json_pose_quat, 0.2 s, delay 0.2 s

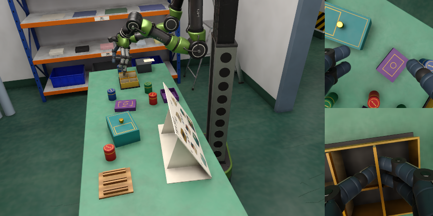R 546 -173 66, 19 -3 -98, 21 -97 7, 0, tips 0 -9 144, 12 6 146, -12 7 146. L 468 275 335, 29 25 -93, 64 -77 -1, 72, tips 0 45 145, 12 -44 147, -12 -44 147. Base. Camera 155 1532 867, 6 -84 -54, -100 -4 -5
{"right": {"position": [0.546, -0.173, 0.066], "rotation": [0.024, 0.989, 0.111, 0.094], "gripper": 0.000, "thumb": [0.000, -0.009, 0.144], "index": [0.012, 0.006, 0.146], "middle": [-0.012, 0.007, 0.146]}, "left": {"position": [0.468, 0.275, 0.335], "rotation": [0.068, -0.924, -0.331, -0.181], "gripper": 0.072, "thumb": [0.000, 0.045, 0.145], "index": [0.012, -0.044, 0.147], "middle": [-0.012, -0.044, 0.147]}, "base": [0.000, 0.000, 0.000]}

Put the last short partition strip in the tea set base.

{"right": {"position": [0.546, -0.173, 0.047], "thumb": [0.000, 0.002, 0.139], "index": [0.012, -0.006, 0.140], "middle": [-0.012, -0.002, 0.142]}, "left": {"rotation": [0.069, -0.924, -0.330, -0.181], "thumb": [0.000, 0.046, 0.146]}}
